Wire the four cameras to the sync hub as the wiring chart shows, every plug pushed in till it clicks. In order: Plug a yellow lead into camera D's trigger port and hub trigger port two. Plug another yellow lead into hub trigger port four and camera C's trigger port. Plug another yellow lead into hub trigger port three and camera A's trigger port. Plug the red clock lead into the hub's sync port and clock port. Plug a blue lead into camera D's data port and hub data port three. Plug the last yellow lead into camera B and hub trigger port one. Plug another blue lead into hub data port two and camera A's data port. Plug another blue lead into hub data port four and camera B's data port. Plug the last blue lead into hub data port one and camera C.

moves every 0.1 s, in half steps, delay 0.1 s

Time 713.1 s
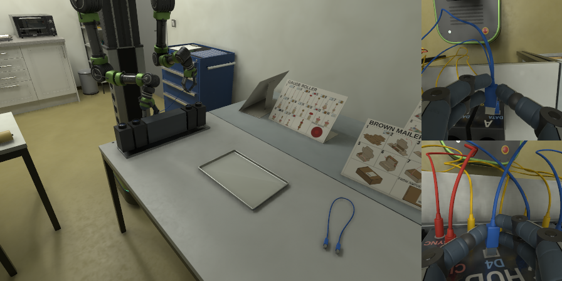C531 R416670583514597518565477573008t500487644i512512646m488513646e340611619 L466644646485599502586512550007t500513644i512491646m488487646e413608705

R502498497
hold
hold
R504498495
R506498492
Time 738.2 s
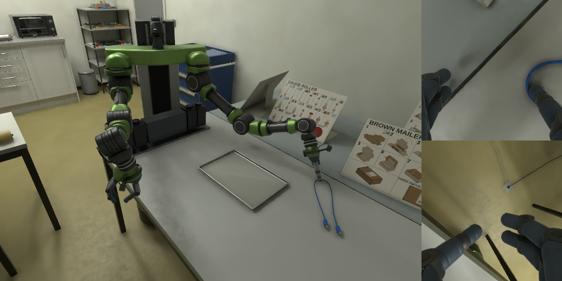C531 R422663411466594495407466486022t500480645i512519647m488518647e402628492 L635689491540592501481509402096t500556650i512443650m488443651e550662559

L464506542505490528500t500496499i500502499
L467506541504490526500t500492499i500505499m500505499
L467506539504492526500t500494499m500504499
L468506537504492524500t500491499i500506499m500506499
L469506533503492521500t500492499i500506499m500506499
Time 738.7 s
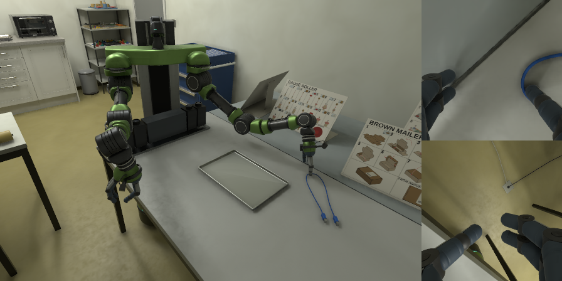C531 R422664411466594495407466486022t500480645i512519647m488518647e402628492 L627690500520598504486507401083t500549648i512450649m488449649e552663562

L469506531503492519500t500489498i500509498m500509498
L472504528501494519500t500490498i500509498m500509498
L475504525502496517500t500508499i500496499m500496499
L480502522500496515500t500513499m500493499
L484502514t500515500i500492500
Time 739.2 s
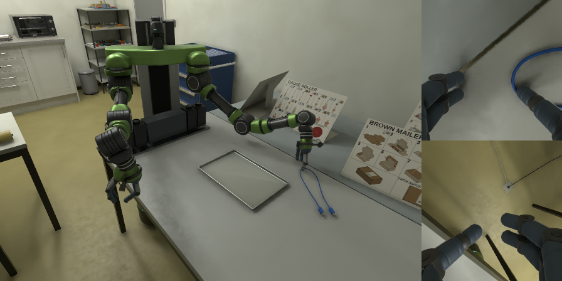C531 R422664411466594495407466486022t500480645i512519647m488518647e402628492 L621690507505600505490506401064t500540645i512459647m488459647e552666565

L492502506501498504500t500511499
L496500501
hold
Lt500502500
Lt500500501
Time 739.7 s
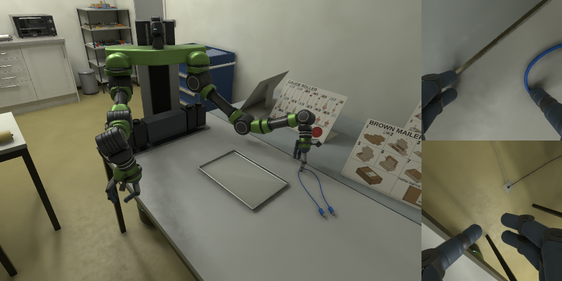C531 R422664411466594495407466486022t500480645i512519647m488518647e402628492 L619691509501600505492505400086t500555645i512452647m488451646e552666566

L498496499t500499501
L499488502500502500500t500498501
L500478500t500497500
L501468496498504500500t500497500
L501466488496506499500t500494500i500506497m500507497
